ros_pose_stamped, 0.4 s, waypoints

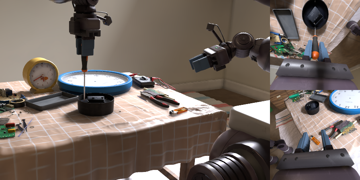R 573 -113 616, 41 81 -42, 89 -45 0, 36. L 690 245 659, -1 0 -100, -98 -19 1, 20. Camera -236 610 812, 83 -50 -27, -50 -86 4
right_pose: {position: {x: 0.5726, y: -0.1132, z: 0.6164}, orientation: {x: -0.717, y: -0.444, z: -0.457, w: 0.282}}
right_gripper: {position: 0.0363}
left_pose: {position: {x: 0.6896, y: 0.2450, z: 0.6592}, orientation: {x: 0.771, y: -0.637, z: -0.004, w: 0.001}}
left_gripper: {position: 0.0195}

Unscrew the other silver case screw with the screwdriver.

right_pose: {position: {x: 0.5722, y: -0.1131, z: 0.6153}, orientation: {x: -0.717, y: -0.444, z: -0.457, w: 0.282}}
left_pose: {position: {x: 0.6897, y: 0.2446, z: 0.6634}, orientation: {x: 0.754, y: -0.657, z: -0.004, w: 0.001}}
left_gripper: {position: 0.0185}
